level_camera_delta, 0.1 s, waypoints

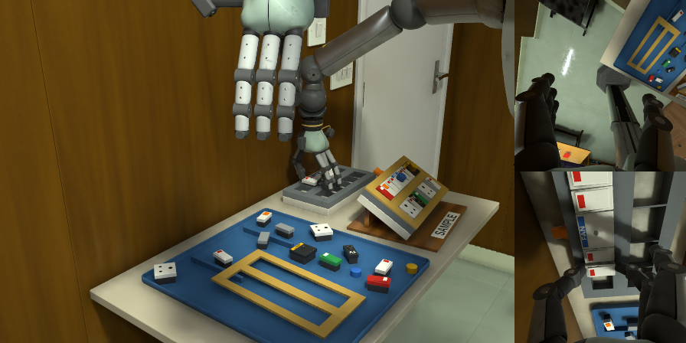R 142 539 1370, 0 100 -1, 77 -1 -64, 39, tips 0 -29 144, 23 78 145, 0 27 146, -23 78 145. L 23 142 584, 0 100 0, 28 0 96, 126, tips 0 76 145, 23 -74 147, 0 -74 147, -23 -74 147. Base. Camera 598, -1 35 94, 100 2 0

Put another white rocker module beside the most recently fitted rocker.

R499501500500500500485t500503499i500500500m500495499r500500500 L499500500 B500500500
